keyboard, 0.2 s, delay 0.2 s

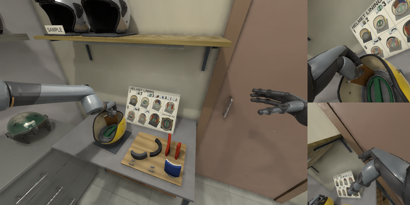R 384 227 347, -87 23 44, 43 -10 90, 96, tips 17 -13 122, 29 106 123, 6 107 125, -18 107 121. L -254 455 547, -6 98 21, -8 20 -98, 8, tips 17 -34 123, 25 -59 124, 6 -57 125, -14 -43 56. Base. Camera 612, 0 55 83, 100 0 0

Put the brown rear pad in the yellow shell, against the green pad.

L> z7 thumb 0 2 0 index 0 -2 0 middle 0 -2 0
